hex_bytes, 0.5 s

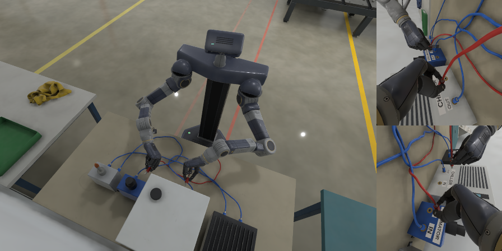R -169 952 396, -35 67 -65, 88 0 -48, 4, tips 16 33 125, 16 60 125, 7 45 63, -10 43 56, -22 42 50. L 33 941 341, -24 70 -68, 95 0 -32, 3, tips 16 -34 124, 17 -59 125, 7 -45 62, -10 -43 55, -22 -42 51. Base. Camera 1058, 3 81 58, 100 -4 0

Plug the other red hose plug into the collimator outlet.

79483B88C6F77F971EFFF7FF7E780080080D8008008008008008008008008008007876E993C8567BD871FFF7EF88F8587DC77185C800800800800800800800800800800800800
